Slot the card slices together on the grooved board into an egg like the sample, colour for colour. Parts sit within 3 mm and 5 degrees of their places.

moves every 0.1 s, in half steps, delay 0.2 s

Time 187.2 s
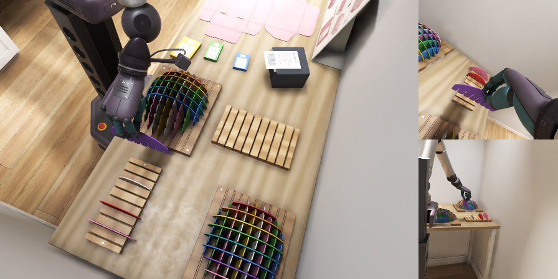C564 R462638329495599486465485408000t515540623i524552625m506553624r490542556l478541551e451522413

R549508635504500498500
R541514617
R532518592
R518516558t500512495r500501499l500501500
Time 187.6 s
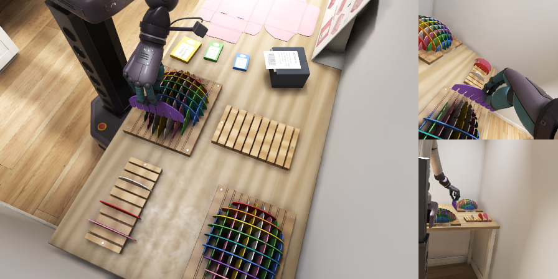C564 R471639351496599487465486407000t515540623i524552625m506553624r490542556l478541551e450519423

hold
hold
hold
hold
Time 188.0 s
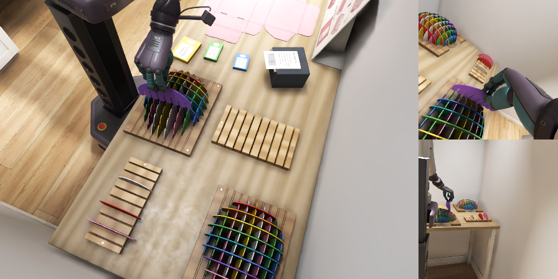C564 R473642358495599488465487407000t514540623i524552625m506553624r490543556l478542551e451519425

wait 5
R497500499
hold
hold
R498506496499504503500
R499512494500508504500
R499522494500508504500
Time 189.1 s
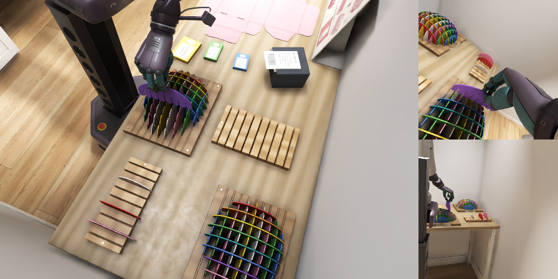C564 R473642358495599488464487407000t514540623i524552625m506553624r490543556l478542551e451519424

R498530496
R497542499
R496552500
R496560502
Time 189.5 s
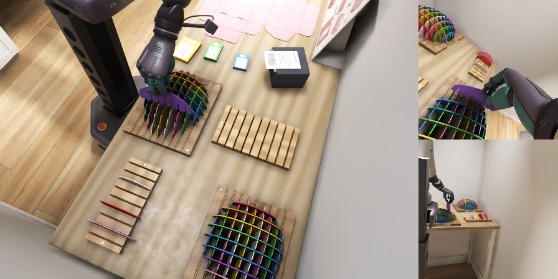C564 R473647357493599488462486409000t514540623i524552625m506553624r490543556l478542551e456522422

R496564502
R496548502
R496528502
hold
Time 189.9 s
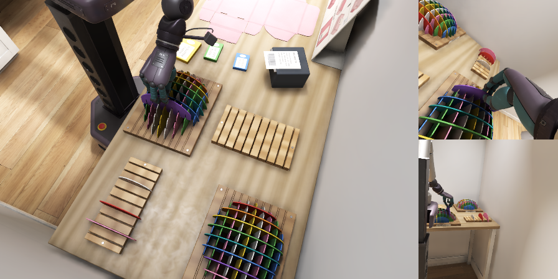C564 R473656357492599488462486409000t514540623i524552625m506552624r490543556l478542551e464528418

hold
hold
Rt501509497i499495498m500496498
R497500499t500503499i500498499m500499499
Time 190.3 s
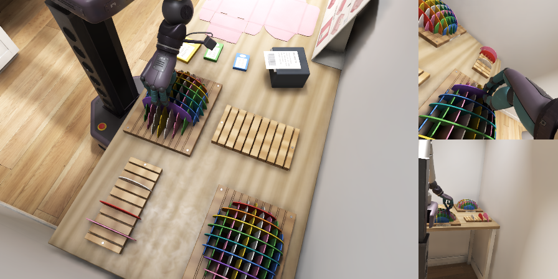C564 R473657357493599488461486409000t514540623i524552625m506553624r490543556l478542551e465529418

R497498499t500499500i500501500m500501500
R497494499t500499500i500502500m500501500
R497490499m500501500
R495482503
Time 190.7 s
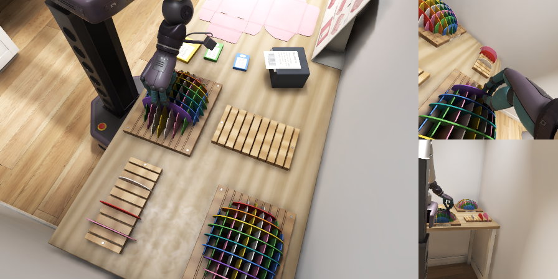C564 R473657357493599488462486409000t514538623i524553625m506554624r490543556l478542551e465528418

R489476506497500499500
R483472511495498498500
R480476513492496498500e490484528
R483482511i500502500m500501500r500499502l500499501
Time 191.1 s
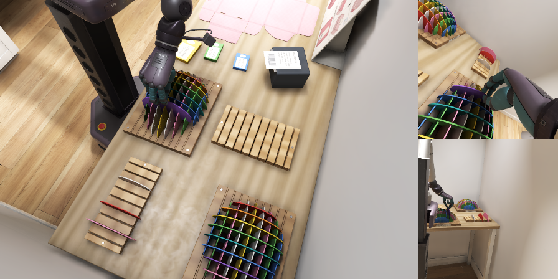C564 R472654358493599487462485409001t514538623i524554625m506554624r490543556l478542551e462526419

Rt500499501m500502501r500497503l501497503
Ri500503501r500498506l500498504
Rt501502501i500497501m501497501r500498509l501498508
R497500499t501504500r500500507
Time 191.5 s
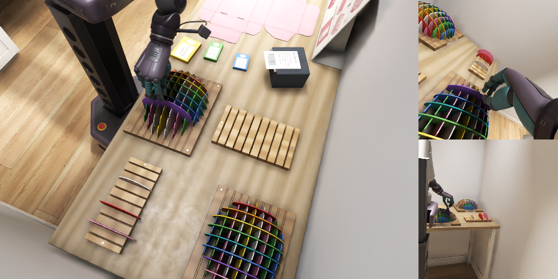C564 R470652359494599484463483409004t514537624i524556625m506556625r490541559l478540553e461525422

Rt501505500i500494500m500495500
Rt500502499i499497499m500499499
Rt501506498i499496498m500497498r500500499l500500499
Rt501511496i498494497m500495497r500500497l501500497
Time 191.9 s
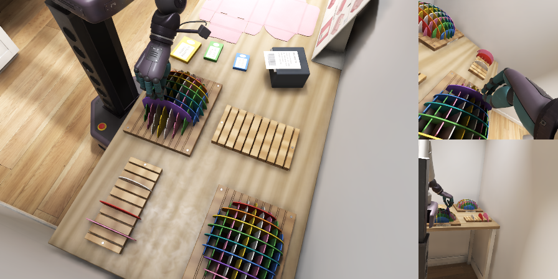C564 R470652359494599484463483409000t515541624i524552626m506552625r490540566l479539560e461525422

R498502501t501512496i499494498m499494498
R498510501t500503500i500498500m499498500r500500497l501501497
R498522501r500500497l500500497
R497530499l500500498
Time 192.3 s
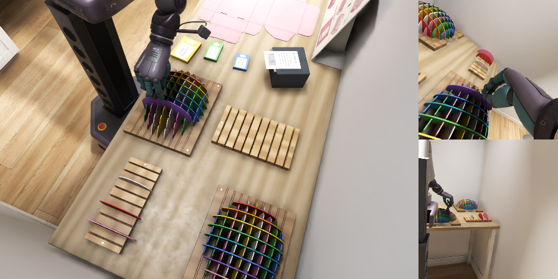C564 R470652359494599484463483409000t515543624i524551625m506551625r490540563l479539557e462525422

R497536499t501504499r500501498l500501499
R498538501t501507497i499496498m500496498
R496536502
R496524502
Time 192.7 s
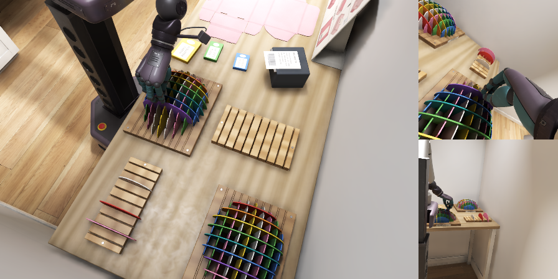C564 R470657359494599484463483409000t515542624i524550625m506551625r490541560l479540555e466529420

Rt501508498i498496499r499501499l500500499
R496508502t501506498
hold
R496506502501500502500
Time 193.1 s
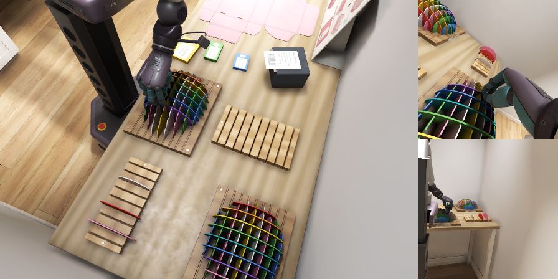C564 R470660359494598484463483409000t515543624i524551626m506550625r490542560l479540554e469531419

hold
R496506502m500497499
hold
R496490497t501505498i499497499m500498499r500500501l500500501
R492458489t500500499i500503500m500502499r500500502l500500502
R484430466t500495500i500506500m500507500l500500503
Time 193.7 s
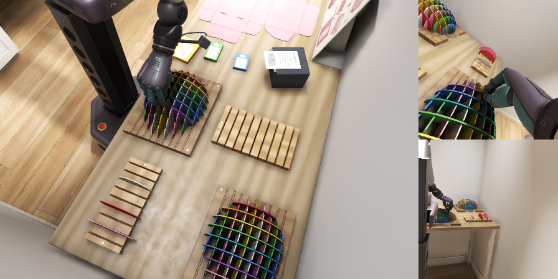C564 R470660359494598484463482409000t515542624i523550626m506550625r490542559l478540554e469531419

R471412434t500493501i500504499m500508501r500498504l500500503
R461422403i500506500m500506501r500499505
R453444380r500498504l500500502
R449464368r500500502
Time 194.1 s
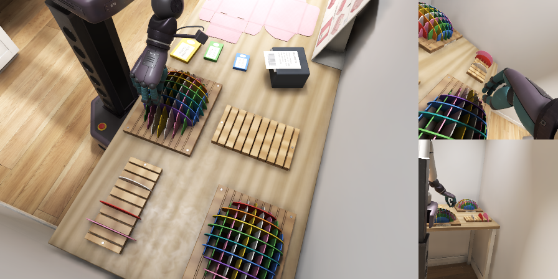C564 R467648350493599484463483409005t515536624i523555625m506558626r490540564l478540557e458524420

R446480363
R445490361l501499501
R445496361
R445498361
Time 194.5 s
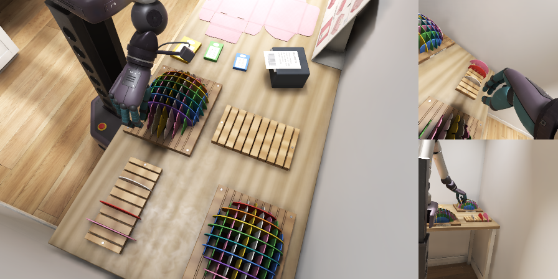C564 R459644328493599485463483409008t515535625i523558625m506558625r490540566l478540558e454525411

R445498361
R445502361
R448508362e471552413
R448522367
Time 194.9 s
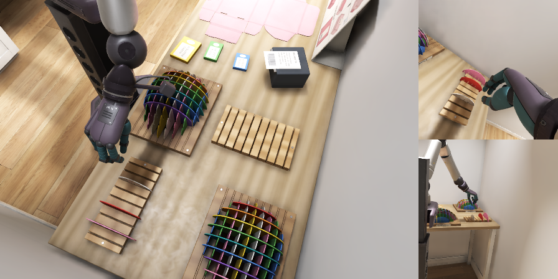C564 R450644305493599485463483409008t515535625i523558625m506558625r490540566l479539559e450531397

R452544374497498499500
R457570391
R466594413
R477602442
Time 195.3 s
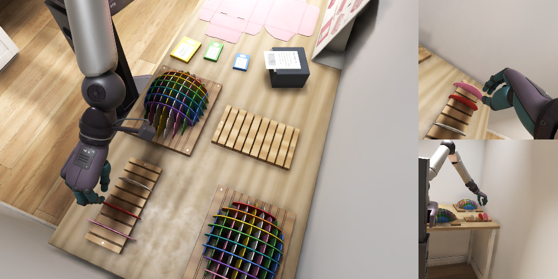C564 R442650284493599484463483408008t515535625i523558625m506558625r490540566l479539559e445543382

R490596469
R495576487
R500556496e533552485
R500536500
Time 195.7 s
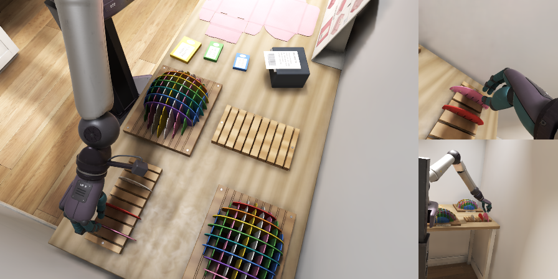C564 R439665276494598484464483408008t515535625i523558625m506558625r490540566l479539559e447556373

hold
R499506503
hold
hold
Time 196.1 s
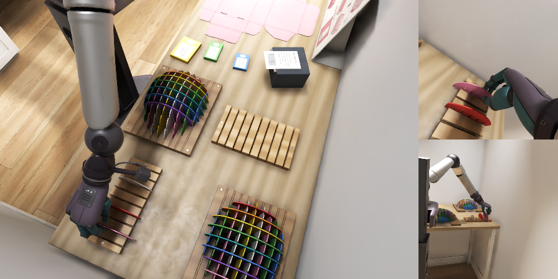C564 R439670275494598484464482409008t515535625i523558625m506558625r490540566l479539559e450561372

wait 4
R500498504
hold
hold
hold
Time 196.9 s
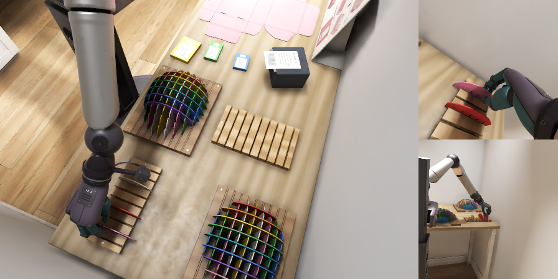C564 R439670275494598484464482409008t515535625i523558625m506558625r490540566l479539559e450561372

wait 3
Rt500506500i500495500m500495500
hold
Rt500506500i500494500m500495500
Rt500503499i500498499m500499499
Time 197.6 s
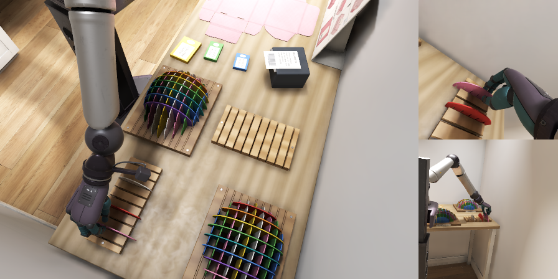C564 R439670276494598484464482409002t515539625i523555626m506555626r490540566l479539559e450561372

Rt501508497i499497498m500497498r500500499
Rt501514494i499494497m500494496r500500497l500500497
Rt502516494i498492497m499493496l501500497
Rr500500497
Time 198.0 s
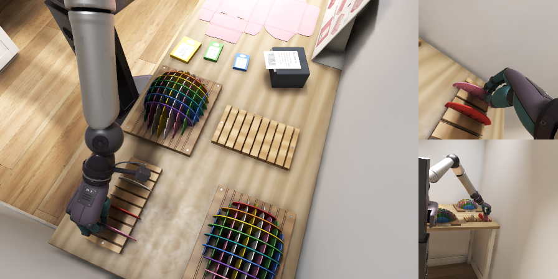C564 R439670276494598484464482409000t515541624i524554625m506554625r490540565l479539559e450561372

Rm499493497r500500497l501501498
Rl501501498
R501492502r500500497l500500498
R501464502r500500497l500500498
R501428506
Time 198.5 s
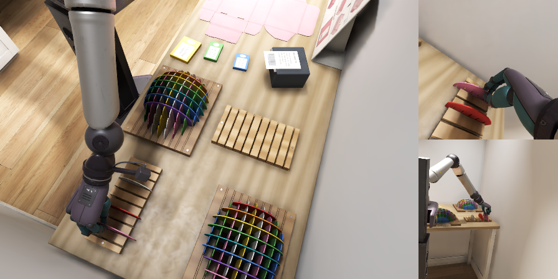C564 R439670276494598484464482409000t515542624i523554625m506554625r490540561l479540555e450561372

R504394520r500501497l500501498
R513378541
R525388571502500499500e485398569
R536408599r500501499l500501499e505404584
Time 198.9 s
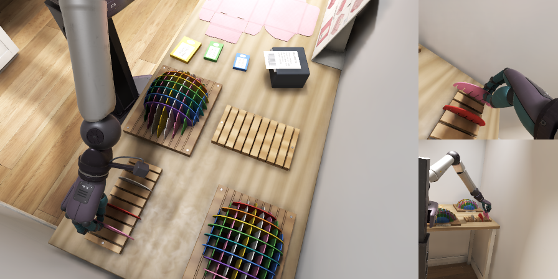C564 R440659277494598483464482409000t515542624i523554625m506554625r490540558l478541552e445549377

R546440621504500500500e524418590
R550464634
R551484639504500500500r500501499
R551494643
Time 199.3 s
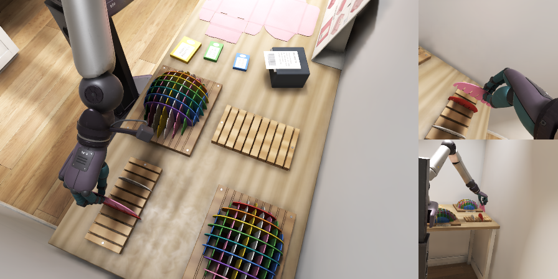C564 R446645292494599484464483408000t515542624i523554625m506554625r490541557l478542551e448535391

R551498643
R551500643504500498500
R550502641
R552506640
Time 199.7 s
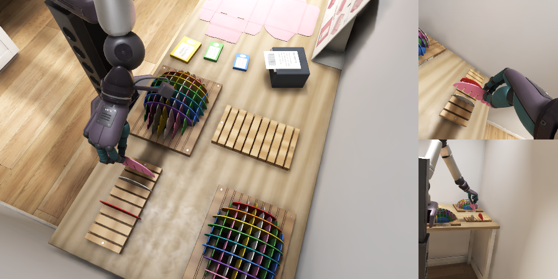C564 R454643315494599486464484408000t515542624i523554625m506554625r490542556l478542551e452527405

R552510640503500501500
R549514635e513482561
R541520617e517492548
R531524590e523500533
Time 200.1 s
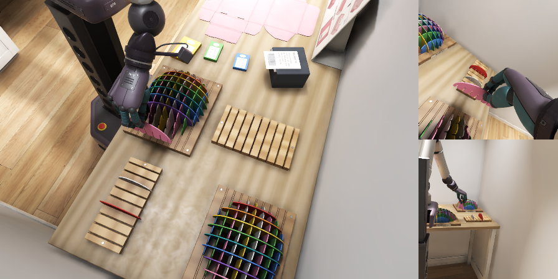C564 R463644338495599487463486408000t515542624i523554625m506554625r490542556l478542551e454522416

R519520556
R508512527502500499500
hold
Rt501514495r499501500
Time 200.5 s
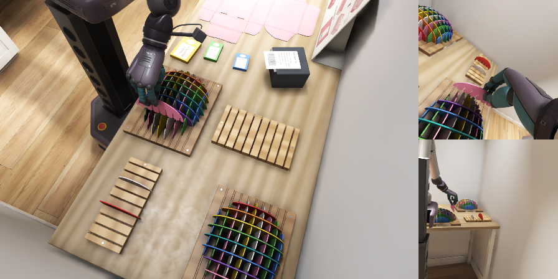C564 R468648353494599487464486408000t515542624i523554625m506554625r490542556l478542551e457523421

hold
hold
hold
hold
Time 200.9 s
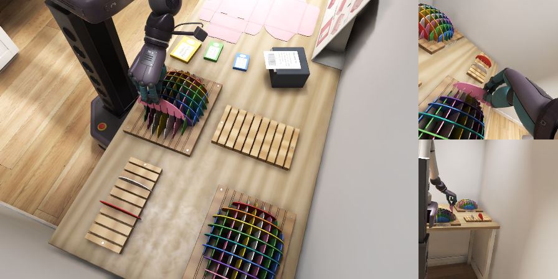C564 R468648353495599488464487408000t515542624i523554625m506554625r490543556l478542551e457523421

R497500499
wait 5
R498506496503500496500
R497514495504500495500
R497522495504500495500
R496528497
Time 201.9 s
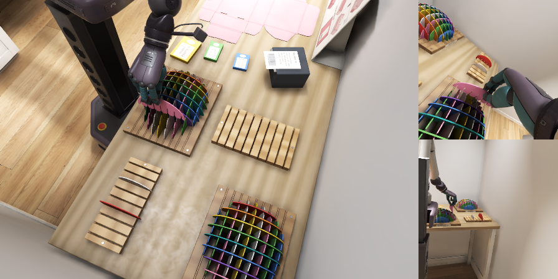C564 R468649353496599489463488408000t515542624i523554625m506554625r490543556l478542551e457523420

R497534499
R498540501
R498544501
R498544501
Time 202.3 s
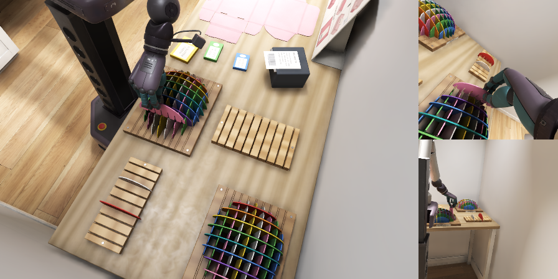C564 R468654352497599490463489408000t515542624i523554625m506554625r490543556l478542551e461526417

R498534501
hold
hold
hold
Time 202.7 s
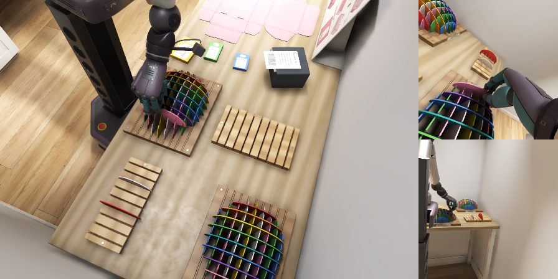C564 R468660352497599490463489408000t514542624i523554625m506554625r490543556l478542551e465530415

hold
Rt502513495
Rt501506498i500497499m500497499
R497498499t500499500i500501500m500501500
R497494499t500498500i500503500m500502500
R497490499t500497500i500504500m500504500
R498480501498500501500
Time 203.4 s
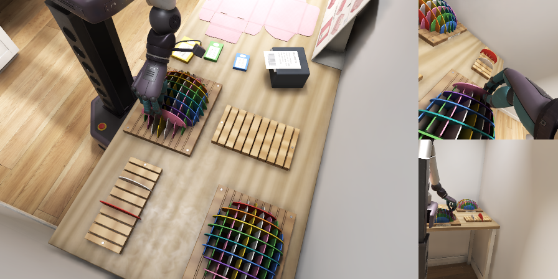C564 R468660352497599490463489408000t514540624i523555625m506555625r490543556l478542551e465530415

R496470502496500502500i500501500m500501500
R496468505491500505500t500498500r500499501l500499501
R496472505489502506500r500498504l500500503
R496480505491502505500t501499500r500499504l501498505
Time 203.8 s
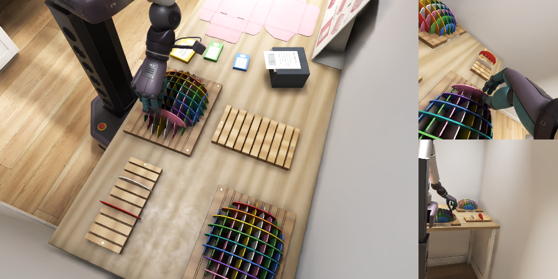C564 R468656352496599488463487408005t514538624i523557625m506558625r490543556l478542551e463528417

R497488504495500503500t501499500r501498504l500499503
R498496501r500499505l501498505
Rt500505500i500496500m500495500r500499506l501499504
Rt500505500
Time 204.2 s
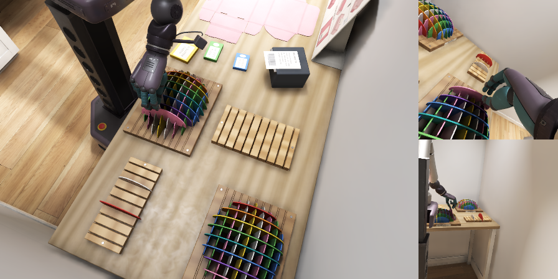C564 R468654353494599484464483408006t515536624i523557625m506557625r490540562l478540556e463527419

R497500499t500505500i500495500m500495500
Rt500501500i500499500m500499500
Rt501505498i500497499m500497499r500500499l500500499
Rt501510496i499495498m500495497r500500497l500500497
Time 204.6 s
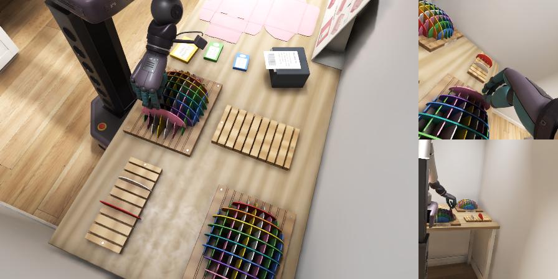C564 R468654353494598484464483408000t515541624i523553625m506552625r490540566l479539559e463527418

R498502501t501512496m500494497l501500497
R498512501t501507498i499497499m500497498r500500497
R498522501t500502500i500499500m500499500r500500497l501501498
R498532501l500500498
R498536501r500501498l500501498
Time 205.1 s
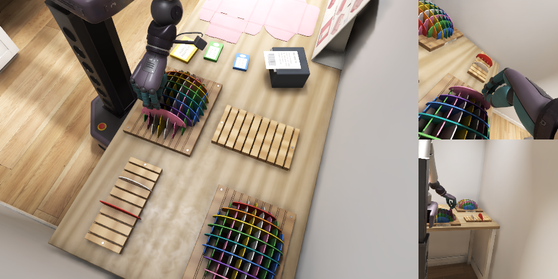C564 R468656353493598484464483409000t515543624i523552625m507551625r490540562l479539556e465528418

R498538501t501506498i499497499m499497499
R500534500
R498524501i499496499r500501499
R498514501
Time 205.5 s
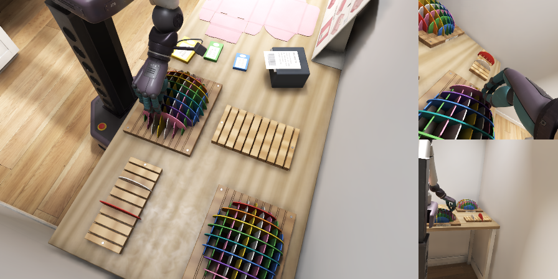C564 R468661353493598484463482409000t515543624i524553626m506551625r490541560l479540554e469532415

hold
Ri499496498
hold
hold
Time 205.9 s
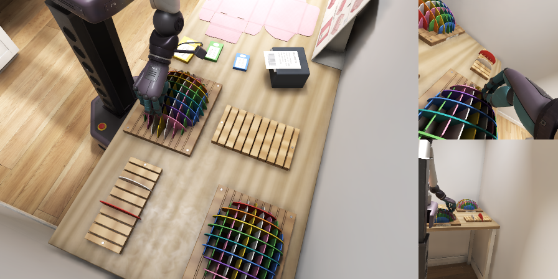C564 R468663353494598484464483409000t516543624i524553626m506551625r490541560l479540554e470534415

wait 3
R492470489t500504499i499497499
R487440473t500499499i500500499m500502499r500500502l500500502
R477420437t500493500i500505500m501506500r500498503l500499504
R468424408t500492500i500506500m501507500r500498504
